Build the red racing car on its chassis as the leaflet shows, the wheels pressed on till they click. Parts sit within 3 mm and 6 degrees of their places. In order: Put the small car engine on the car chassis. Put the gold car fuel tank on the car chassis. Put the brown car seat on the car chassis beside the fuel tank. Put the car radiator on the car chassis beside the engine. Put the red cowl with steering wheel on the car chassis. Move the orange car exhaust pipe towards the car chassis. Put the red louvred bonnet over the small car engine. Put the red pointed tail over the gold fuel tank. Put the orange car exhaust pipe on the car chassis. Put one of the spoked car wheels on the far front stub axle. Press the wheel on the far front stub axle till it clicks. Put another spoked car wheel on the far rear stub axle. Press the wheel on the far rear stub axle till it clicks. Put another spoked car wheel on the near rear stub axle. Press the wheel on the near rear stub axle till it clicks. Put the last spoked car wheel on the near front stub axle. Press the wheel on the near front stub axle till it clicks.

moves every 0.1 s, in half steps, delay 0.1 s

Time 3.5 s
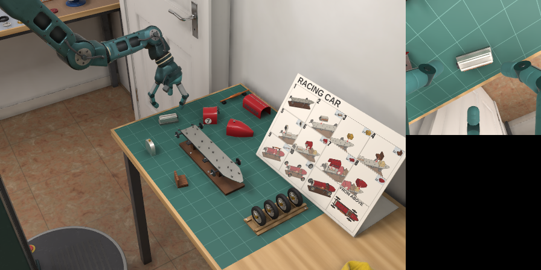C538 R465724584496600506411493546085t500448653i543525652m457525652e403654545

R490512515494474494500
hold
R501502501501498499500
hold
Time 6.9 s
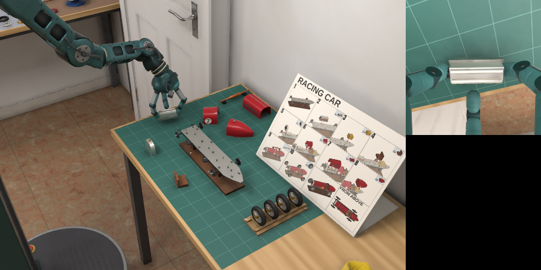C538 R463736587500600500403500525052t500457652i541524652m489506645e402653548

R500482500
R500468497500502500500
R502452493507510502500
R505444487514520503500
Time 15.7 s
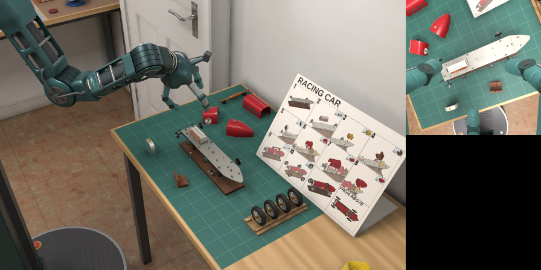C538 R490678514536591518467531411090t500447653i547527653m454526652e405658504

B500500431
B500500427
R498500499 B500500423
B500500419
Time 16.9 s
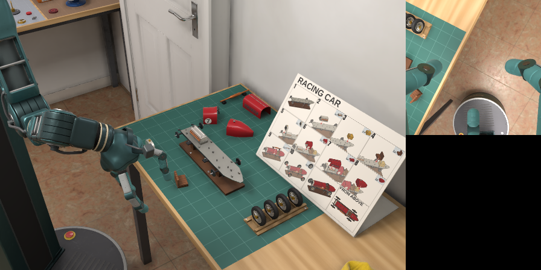C538 R462678424540591491417532453090t500447653i547527653m454526652e391658471

B500500429
B500500433
R500500502 B500500439
B500500445
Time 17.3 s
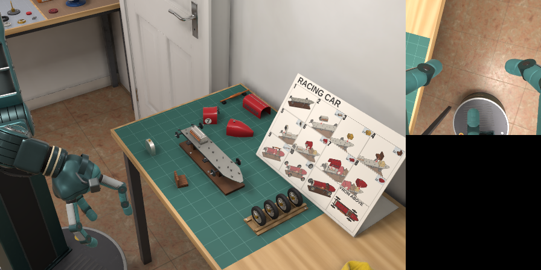C538 R442678403537591482409532472090t500447653i547527653m454526652e382658464

B500500452
B500500459
B500500467
R503500501 B500500475
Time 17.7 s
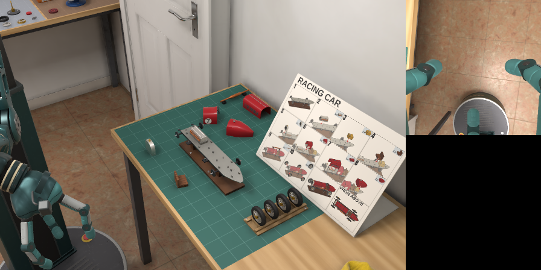C538 R426678391534591477406532486090t500447653i547527653m454526652e375659460

B500500483
R503500501 B500500491
B503500500
R501500502 B510500510
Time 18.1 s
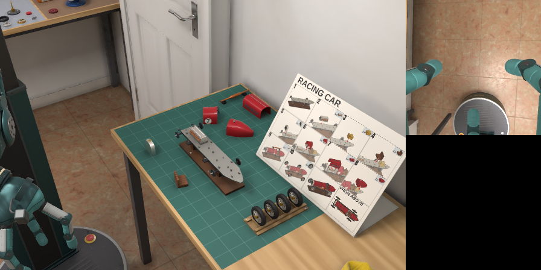C538 R419678387533591475406532491090t500447653i547527653m454526652e373659459

B520500521
R505502497 B530501531
B539502541
R509504496 B548502548
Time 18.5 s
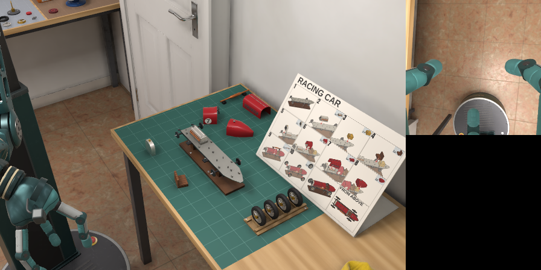C538 R430678387535591477406532486090t500447653i547527653m454526652e381659455

B555503553
B561503560
R504500501500498500500 B564504565
B568504568
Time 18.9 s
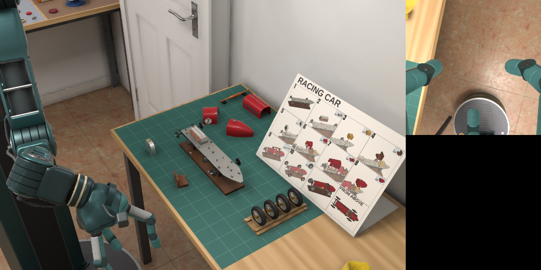C538 R466678385537591483410532471090t500447653i547527653m454526652e405659445

B570505569
B570505569
B569505568
B566504563
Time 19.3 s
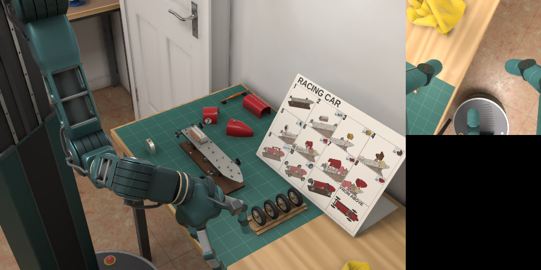C538 R512678391540591491418532453090t500447653i547527653m454526652e440658438

B561504559
B555503555
B549503548
R496498501 B541502539
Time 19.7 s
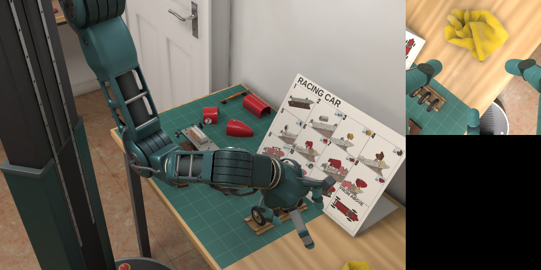C538 R551678405541591499428532438090t500447653i547527653m454526652e471658437

B532502531
R494498499 B523501521
B513501511
R492496498 B504501506
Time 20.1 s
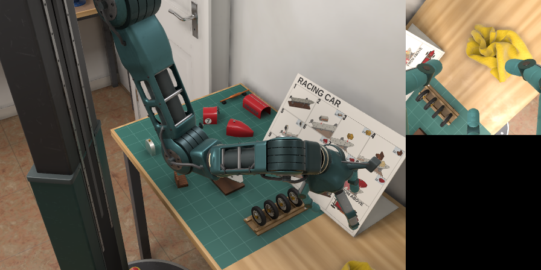C538 R571678415541591503434531431090t500447653i547527653m454526652e488658439

B499501510
B499501521
R500500502 B500501533
B500501543
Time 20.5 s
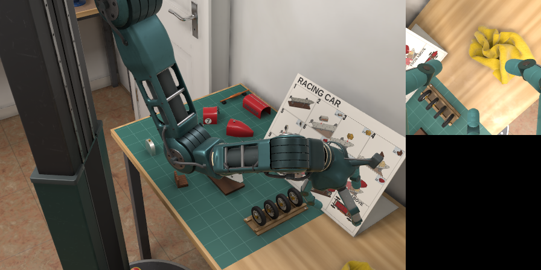C538 R571678418541591504436532430090t500447653i547527653m454526652e489658440

B500501550
R501500503 B500501557
B500501564
R497498501 B500501570
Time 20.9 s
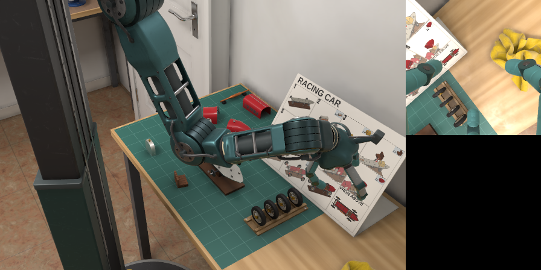C538 R577678437540591510447532421090t500447653i547527653m454526652e492659447

R499500502 B500501575
B499501579
B499501581
B499501582
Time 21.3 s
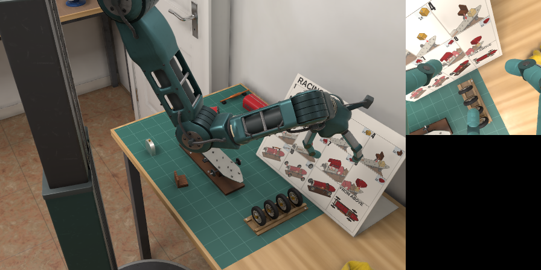C538 R580678467537591518465532412090t500447653i547527653m454526652e494659459

B500501582
B499501579
B499501576
B499501571
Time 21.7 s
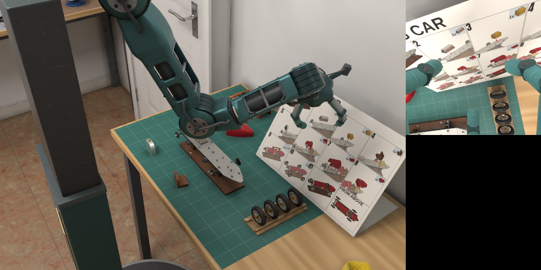C538 R575678500532591526487532406090t500447653i547527653m454526652e494659472

B499501566
B499501558
B499501550
B499501541
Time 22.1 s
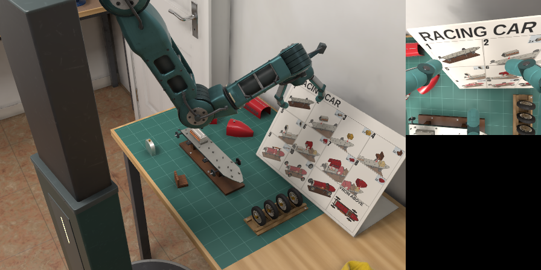C538 R565678526526591532506532405090t500447653i547527653m454526652e491659481

R501500497 B499501532
B500501522
B500501511
R502500499
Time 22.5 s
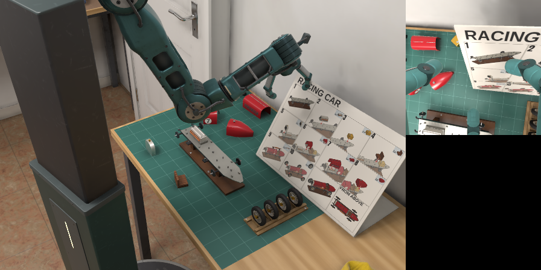C538 R558678537523591535516532406090t500447653i547527653m454526652e489659486

hold
hold
hold
hold
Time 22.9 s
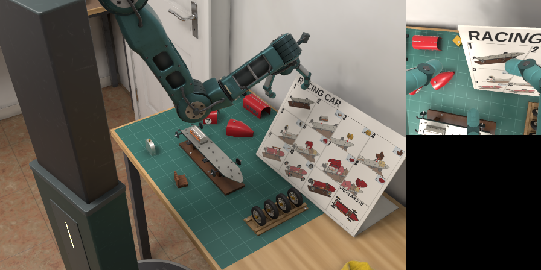C538 R558678538522591535516532407090t500447653i547527653m454526652e489658486

R500500500
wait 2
B500500500
hold
Re503504501
R500498500e505510502
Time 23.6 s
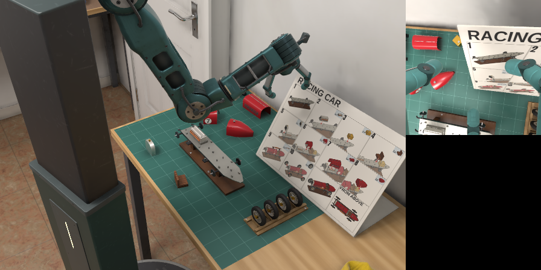C538 R558678537522591535516532407090t500447653i547527653m454526652e489658486

Re507514501
Re508516503
Re510518502
Re512520503
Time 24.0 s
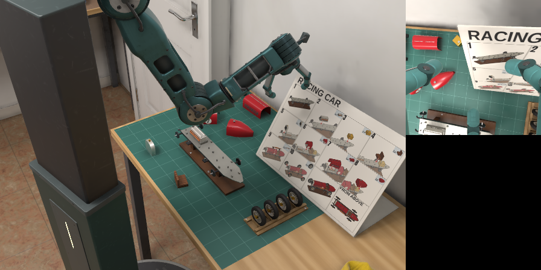C538 R558678537523591535516532407090t500447653i547527653m454526652e491661487

Re514522503
Re515524505
Re518528506
Re519528505
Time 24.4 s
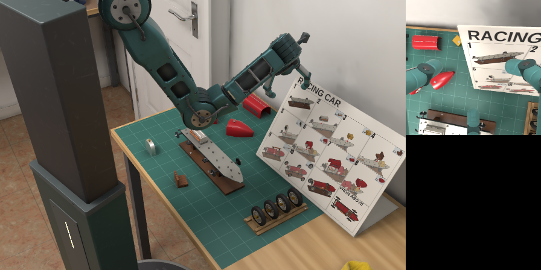C538 R558678537522591535516532407090t500447653i547527653m454526652e493666487

Re522528506
Re522528506
Re524528505
Re525526507
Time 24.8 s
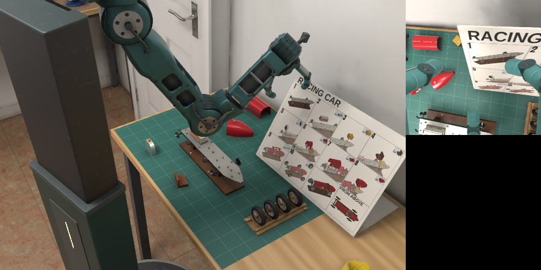C538 R558678537522591535516532407090t500447653i547527653m454526652e498672488

Re525526507
Re525526507
Re526524506
Re526524506
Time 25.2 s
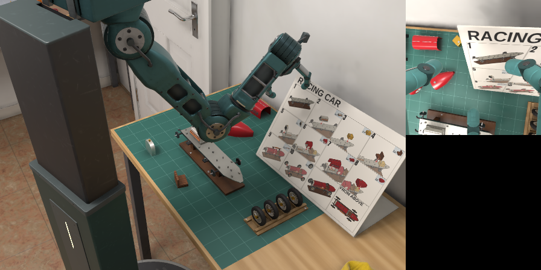C538 R558678537523591535516532406090t500447653i547527653m454526652e503678490

Re526522506
Re526520506
Re526520506
Re526520506
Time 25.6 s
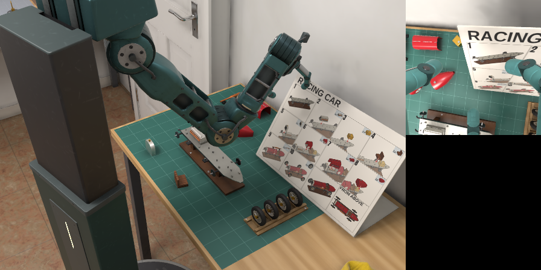C538 R558678537523591535516532407090t500447653i547527653m454526652e508683491

Re526518506
Re526518506
Re526516506
Re522514506
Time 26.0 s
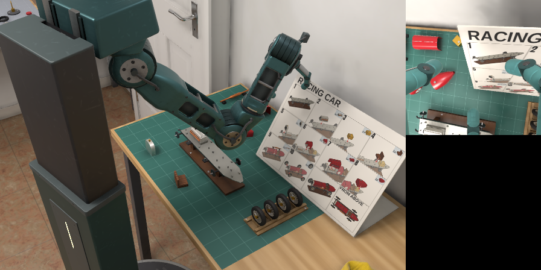C538 R558678537522591535516532407090t500447653i547527653m454526652e514687492

Re517510504
Re512508503
R500502500e510508502
Re508506503
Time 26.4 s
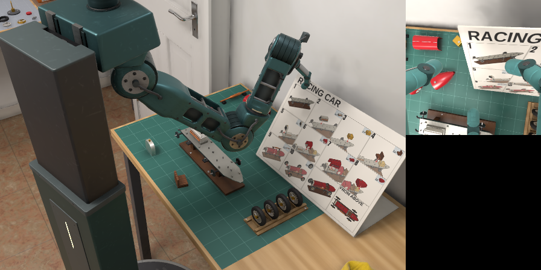C538 R558678538523591535516532407090t500447653i547527653m454526652e518689493

hold
hold
hold
hold
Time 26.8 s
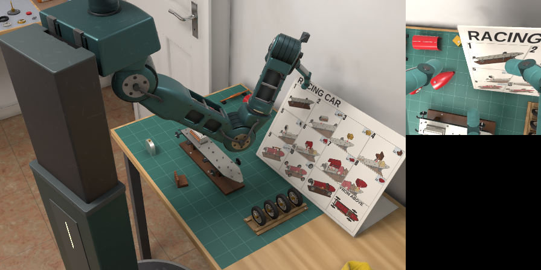C538 R558678538522591535516532407090t500447653i547527653m454526652e519690494

R493506518496496486500
R484510539494492470500t500503500i498499500m503499500
R474516567488486451500t500508500i493496500m507496500
R470522584482480438500t500512500i490494500m511494500
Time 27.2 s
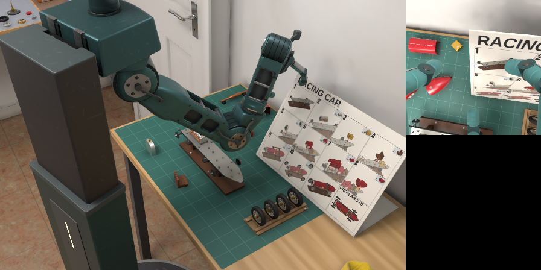C538 R556679543534588533524526406088t500448653i546527653m455526652e516692497

R469526585475474430500t500512500i490494500m510494500
R474528576468470429500t500512500i489494500m510494500
R484528561460466430500t500503499i496498499m503498499
R492530547455464434500t500510498i487493497m512493497
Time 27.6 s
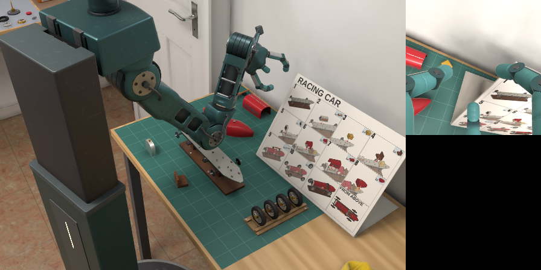C538 R551684560568568527547488412061t500462653i534520653m467519652e499701509

R496532536453462440500t500503500i497498500m503498500
R499532533450458443500t500506499i493496498m507496499
R500528530447456446500t500513496i484491494m515491495
R501528528446454449500t500498501i501501501m498501501
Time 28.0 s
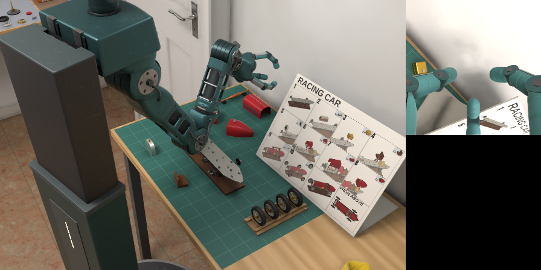C538 R551690568585544530552439441047t500468651i528516651m473515651e486707511

R501528523445450452500
R504528520445448456500
R506528519443448459500
R509528516442448460500
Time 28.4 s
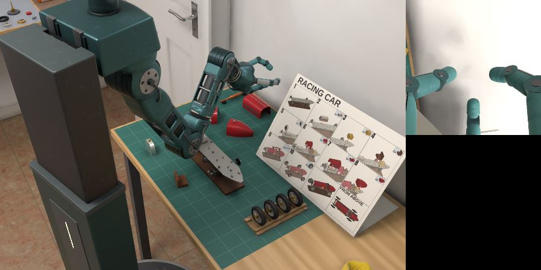C538 R552696573583529547538408490050t500466653i529517652m472516652e481709509

R509528511441448464500
R508526509440446467500
R509522511437446470500
R509522511435446475500
